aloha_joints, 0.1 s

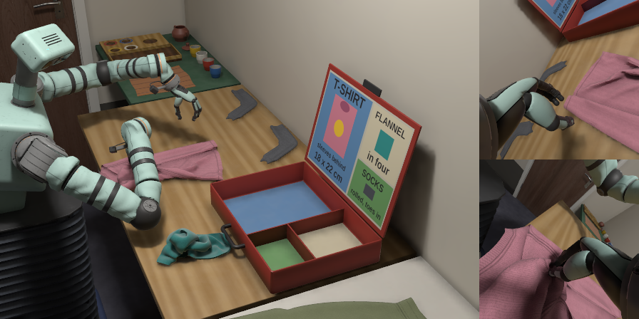R joints 62 40 -40 128 97 -91 27, 400 -4 819, 1 6 -100, 11 99 6, 0, tips 13 31 105, 18 42 105, 3 39 105. L joints 90 45 -48 95 93 -99 68, 614 58 913, -4 2 -100, -89 44 5, 34, tips 13 -16 105, 18 -63 105, 3 -63 105. Torso joints 122. Base. Camera 62 -1792 1882, 32 80 -51, 92 -38 -2
[1.577, 0.789, -0.840, 1.666, 1.628, -1.732, 1.191, 0.43, 0.013, -0.016, 0.105, 0.018, -0.063, 0.105, 0.003, -0.063, 0.105, 1.076, 0.699, -0.699, 2.238, 1.686, -1.595, 0.470, 0.00, 0.013, 0.031, 0.105, 0.018, 0.042, 0.105, 0.003, 0.039, 0.105, 0.122, 0.000, 0.000, 0.000]

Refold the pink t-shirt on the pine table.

[1.629, 0.661, -0.890, 1.568, 1.557, -1.723, 1.246, 0.42, 0.013, -0.016, 0.105, 0.018, -0.063, 0.105, 0.003, -0.063, 0.105, 1.013, 0.695, -0.662, 2.251, 1.653, -1.545, 0.407, 0.00, 0.018, 0.072, 0.080, 0.014, 0.015, 0.088, 0.005, 0.027, 0.097, 0.122, 0.000, 0.000, 0.000]
